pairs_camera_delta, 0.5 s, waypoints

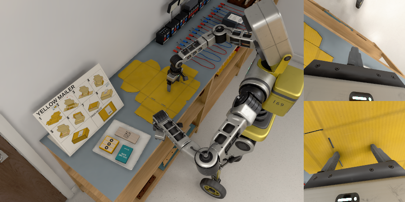R 138 -103 1533, -1 59 81, -59 65 -48, 96. L 62 184 1263, 10 51 86, -29 84 -46, 0. Base. Camera 1184, 0 -60 -80

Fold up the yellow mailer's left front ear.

R: position x=+6 y=+13 z=+11 rotation rx=-0.9 ry=+0.6 rz=-0.3 grip=+1 | L: position x=+8 y=-58 z=+40 rotation rx=-0.3 ry=+4.7 rz=+7.5 | base forward=+0 left=+0 turn_left=+0.0
